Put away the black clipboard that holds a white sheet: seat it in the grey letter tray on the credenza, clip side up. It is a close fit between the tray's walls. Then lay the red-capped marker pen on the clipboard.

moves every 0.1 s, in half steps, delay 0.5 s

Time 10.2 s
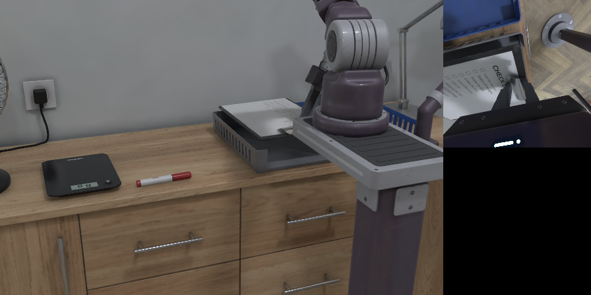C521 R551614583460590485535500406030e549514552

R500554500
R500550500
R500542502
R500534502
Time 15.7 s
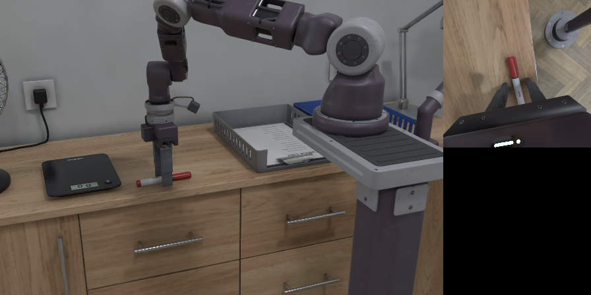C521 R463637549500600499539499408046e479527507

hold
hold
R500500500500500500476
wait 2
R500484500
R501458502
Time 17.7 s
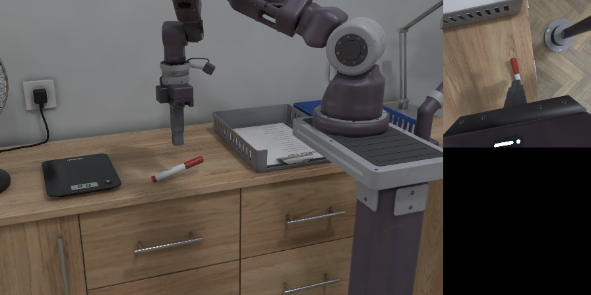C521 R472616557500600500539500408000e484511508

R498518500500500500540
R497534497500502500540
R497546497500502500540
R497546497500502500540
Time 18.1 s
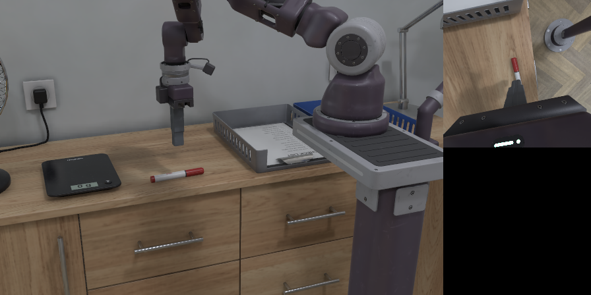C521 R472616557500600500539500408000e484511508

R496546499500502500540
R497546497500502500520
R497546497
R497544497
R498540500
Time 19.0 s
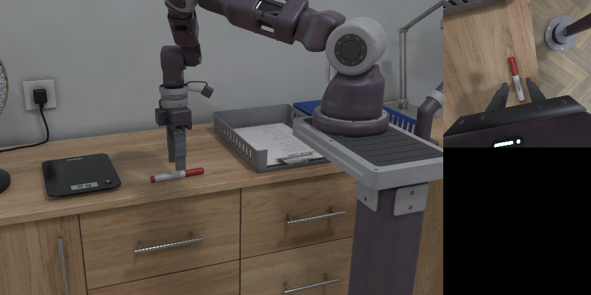C521 R471631556500600499538499407046e482521511

hold
R500500500502500500460
R500500500500502500460
R500500500500502500460
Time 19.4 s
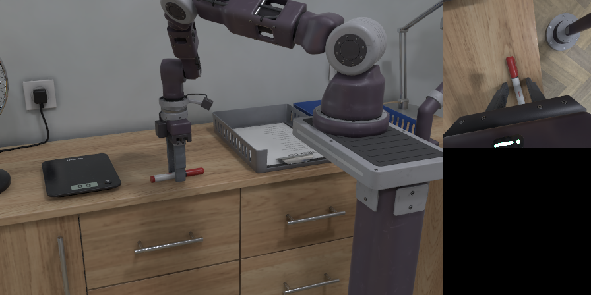C521 R470637556500600499538499407046e482526512

R500500502500500500500
hold
R500500500500500500471
hold
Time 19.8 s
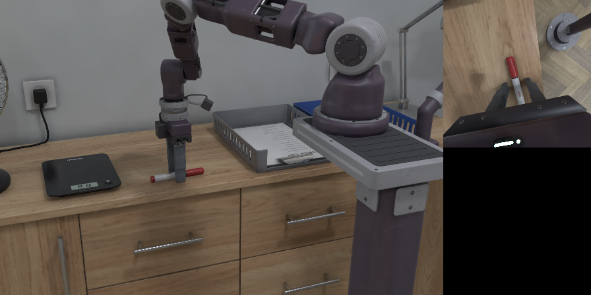C521 R470637555500600500538500407046e482526512

hold
R500484500
R501456502
R514428512
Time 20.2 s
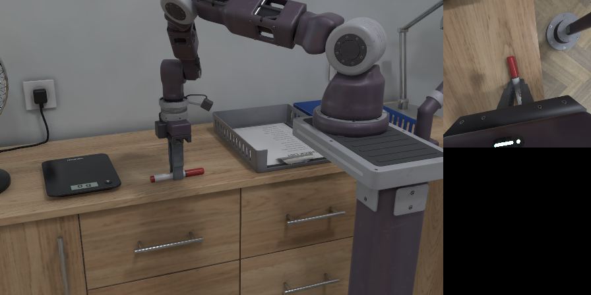C521 R470637556500600500537500407016e482526512

R533414525
R543416536
R541436533
R529460522
R515482512
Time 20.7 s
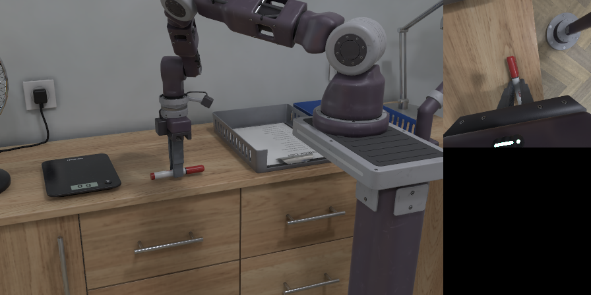C521 R470634556500600500537500407016e482523511

hold
R500502500
hold
R504500501
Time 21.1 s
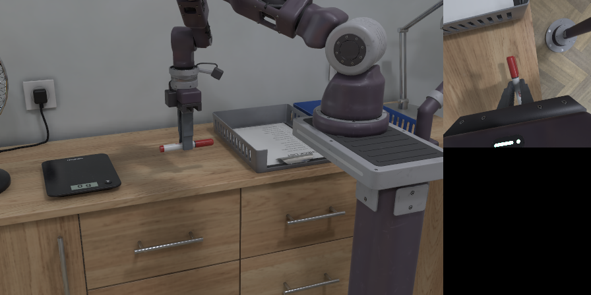C521 R477619561500600500537500407016e486512513

R520500518
R541500535
R565500554
R581500564
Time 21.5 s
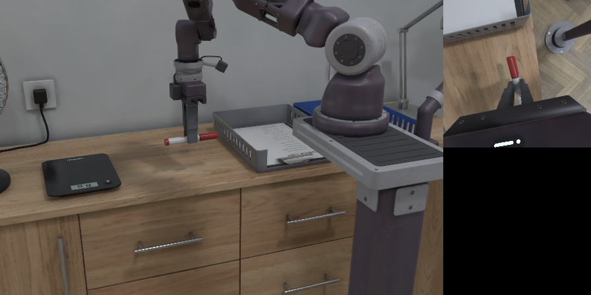C521 R479616563500600500537500407016e487511513

R589500572
R591500573
R592500575
R591500573
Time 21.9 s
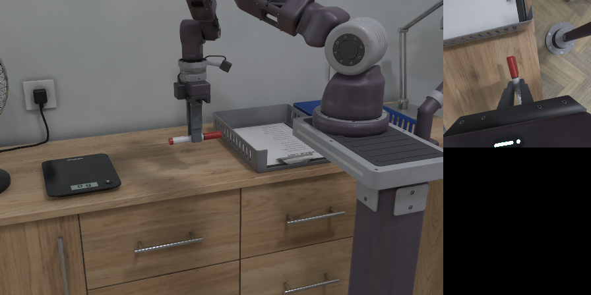C521 R483616566500600500537500407016e489511516

R589500572
R589502572
R589508572
R586516569
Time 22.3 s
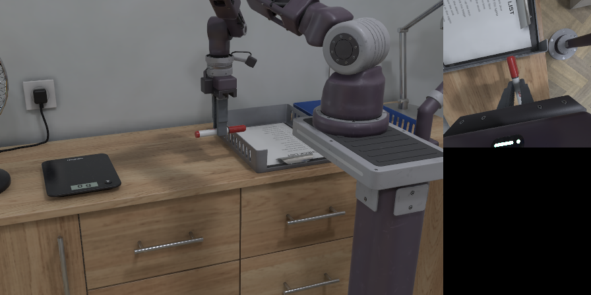C521 R499616579500600499537500407016e498513528

R573536560
R558556548
R543570536
R529572526
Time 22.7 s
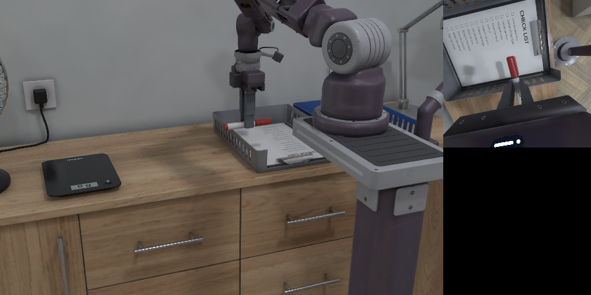C521 R517617593500600499537499407016e510518540

R515560514
R504542507
R500522502
hold
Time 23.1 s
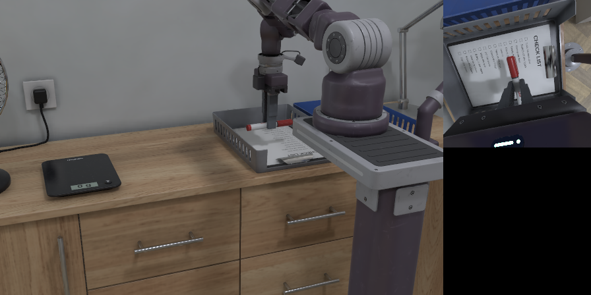C521 R532623605500600499537499407016e523529549

hold
R500502500500500500540
hold
hold
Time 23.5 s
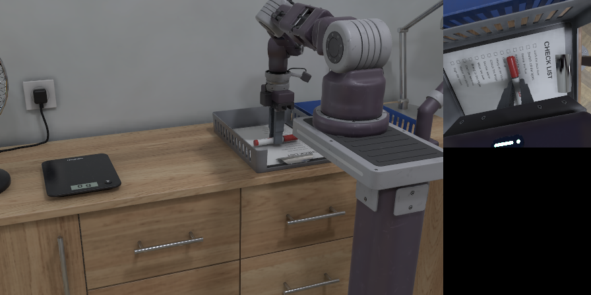C521 R536635608500600500537500407016e529540552

hold
hold
hold
R500494500
R500472500
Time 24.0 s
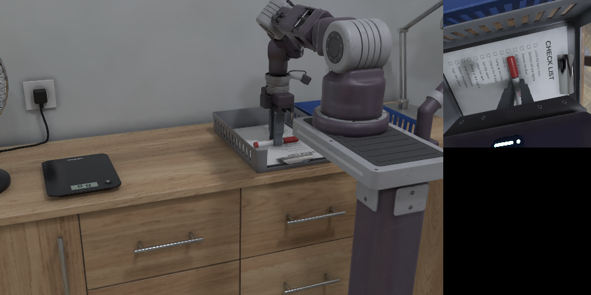C521 R536635609500600500537500407016e529540552

R500444500
R501414496
R501396488
R504394468
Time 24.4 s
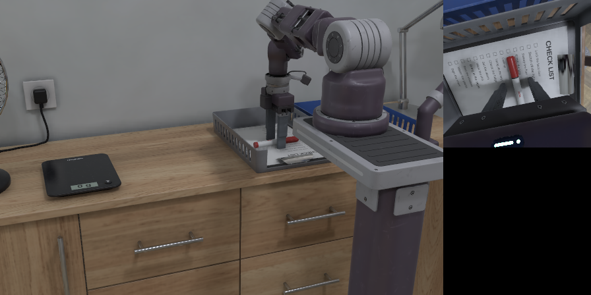C521 R536636609500600500537500407056e529541552

R508402444e473388460
R511414424e474384450
R510426414
R509444424
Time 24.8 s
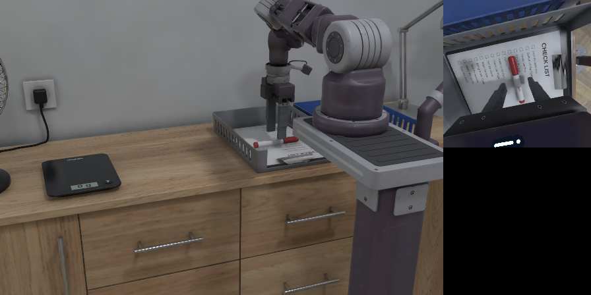C521 R536626608500600500537500407056e527533551

R508460444
R505480470
R501492488
hold
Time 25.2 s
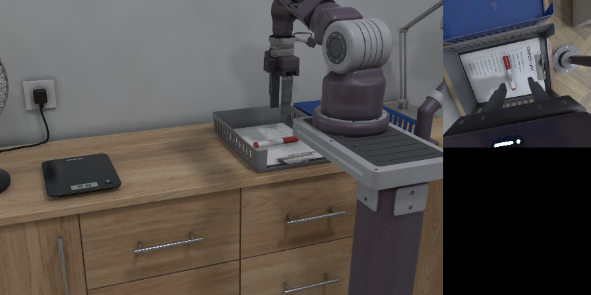C521 R537607599499600501537501407056e522512544

hold
hold
hold
hold
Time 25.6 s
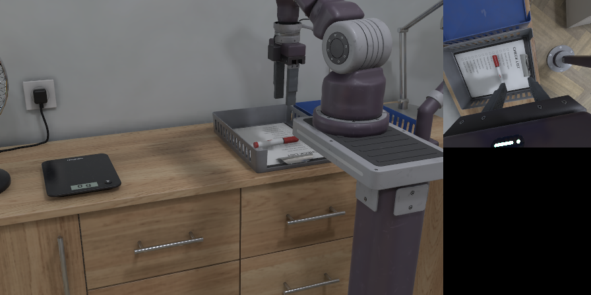C521 R539598588500600501537501407056e520499536

hold
hold
hold
hold
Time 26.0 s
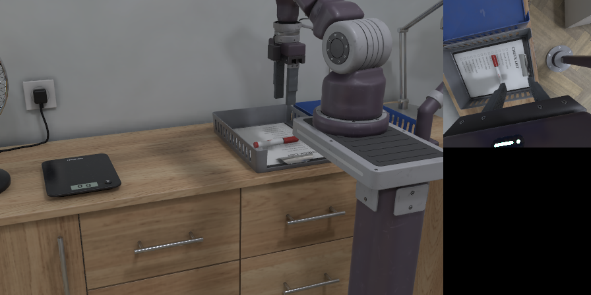C521 R538598588500600500537500407056e520499536

hold
hold
hold
hold
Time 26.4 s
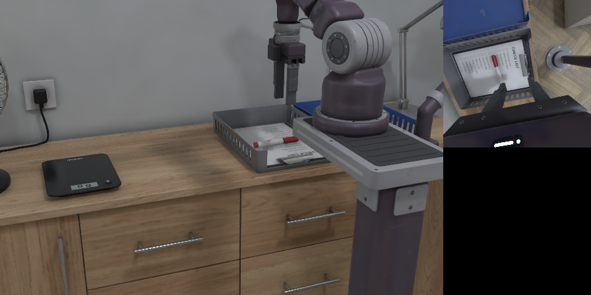C521 R538598588500600500537500407056e520499536

hold
hold
hold
hold
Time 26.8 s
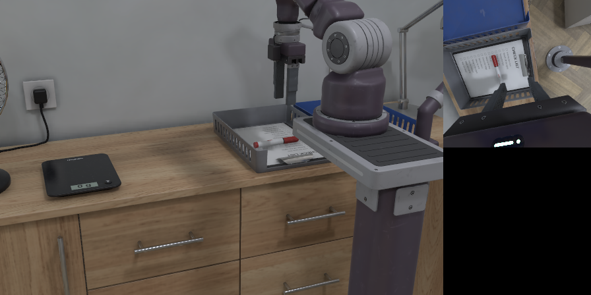C521 R538598588500600500537500407056e520499536

done
